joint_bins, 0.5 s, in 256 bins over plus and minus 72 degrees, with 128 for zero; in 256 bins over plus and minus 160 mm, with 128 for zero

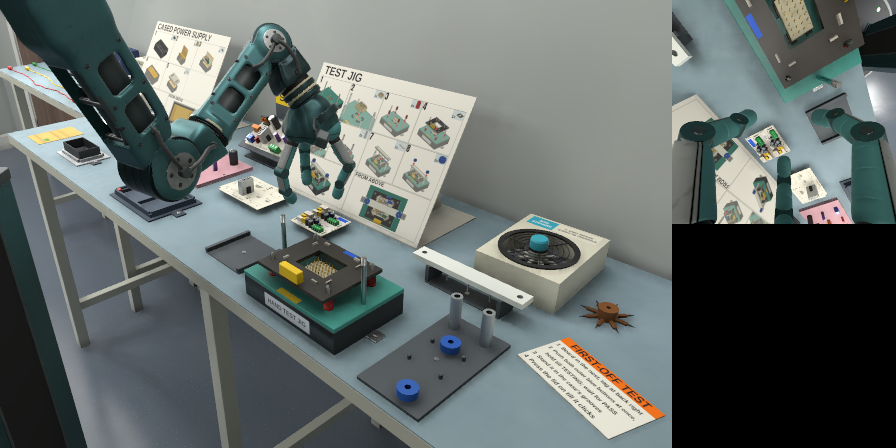R joints -57 17 107 -39 -105 -126, 348 292 146, -1 0 -100, -97 25 1, 73, tips 0 -45 153, 39 22 152, -39 22 152. Torso joints 743. Base. Camera 427 -644 567, -4 88 -46, 100 4 -1

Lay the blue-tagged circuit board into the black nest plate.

117 154 67 128 150 156 125 128 128 128 128 128 128 128 128 128 128 128 128 128
